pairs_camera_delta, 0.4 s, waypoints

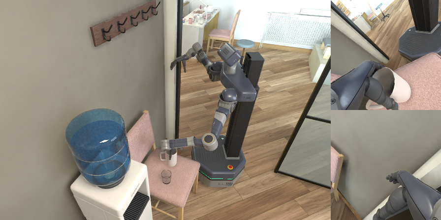R 110 -340 1795, -18 86 47, -98 -19 -1, 96, tips 15 -12 123, 21 106 124, 4 106 125, -13 107 122, -28 104 102. L 51 336 1664, 2 79 62, -26 60 -76, 94, tips 15 8 124, 21 -104 125, 4 -96 126, -12 -95 122, -28 -96 107. Camera 1873, -2 -79 -62

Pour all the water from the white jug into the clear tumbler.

R: position x=+0 y=+0 z=+1 | L: position x=+1 y=+2 z=+2 rotation rx=+0.1 ry=+11.1 rz=+9.2 grip=-15 thumb thumb_x=+0 thumb_y=-21 thumb_z=+4 index index_x=-1 index_y=+14 index_z=+3 middle middle_x=+0 middle_y=+11 middle_z=-1 ring ring_x=+0 ring_y=+0 ring_z=+0
